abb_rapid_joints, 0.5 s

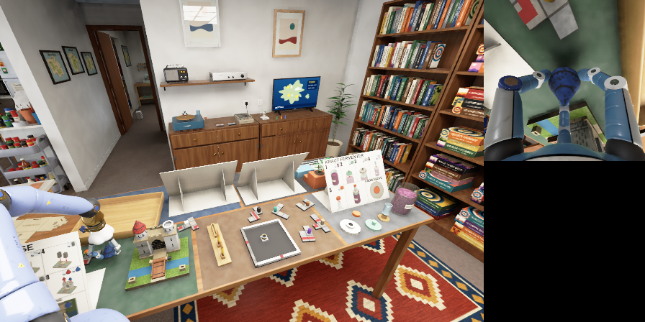R joints -36 55 -36 97 46 44 36, 534 99 42, 0 1 -100, 50 -86 -1, 47, tips 0 -32 146, 28 16 146, -26 15 146. Torso joints 580. Base. Camera -207 -302 801, 85 -24 -47, -29 -96 -2
MoveAbsJ [-36.0,55.3,-36.4,97.1,46.4,44.2,35.8], vmax, fine, tool0;
g_MoveTo 46.8;
Set_thumb [0.0,-31.9,146.0];
Set_index [27.7,16.0,146.2];
Set_middle [-26.3,15.1,145.9];
Set_torso [579.8];
Set_base [0.0,0.0,0.0];

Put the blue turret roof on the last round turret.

MoveAbsJ [-41.4,43.1,-45.6,95.9,36.7,57.6,36.9], vmax, fine, tool0;
g_MoveTo 31.9;
Set_thumb [0.0,-23.6,143.5];
Set_index [17.0,9.7,142.7];
Set_middle [-16.8,9.7,142.6];
